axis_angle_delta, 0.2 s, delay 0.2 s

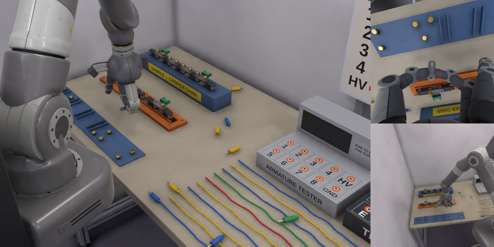R 504 227 865, 1 2 -100, 49 87 2, 10, tips 0 -19 157, 30 114 166, 0 15 160, -30 110 169. Camera -289 -621 1557, 65 52 -55, 61 -79 -3

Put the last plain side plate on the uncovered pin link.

position: 3.8 1.6 0.0; rotation: 0.00 -0.01 1.00 34.0; gripper: 0.0; thumb: 0.0 0.2 -0.1; index: 0.0 -0.2 0.1; middle: 0.0 -0.4 -0.2; ring: 0.0 0.5 -0.4
